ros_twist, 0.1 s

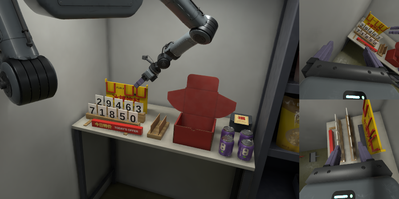R 329 -469 247, 59 35 -73, 51 -86 0, 54. L 293 98 419, 58 -50 -64, -56 -82 13, 94. Base. Camera -708 348 711, 69 -61 -39, -65 -76 4

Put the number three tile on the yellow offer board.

right_twist: {linear: {x: 0.007, y: -0.007, z: -0.059}, angular: {x: 0.00, y: 0.00, z: 0.00}}
right_gripper: {position: 0.054}
left_twist: {linear: {x: 0.000, y: 0.000, z: 0.000}, angular: {x: 0.00, y: 0.00, z: 0.00}}
left_gripper: {position: 0.094}
cmd_vel: {linear: {x: 0.000, y: 0.000}, angular: {z: 0.00}}
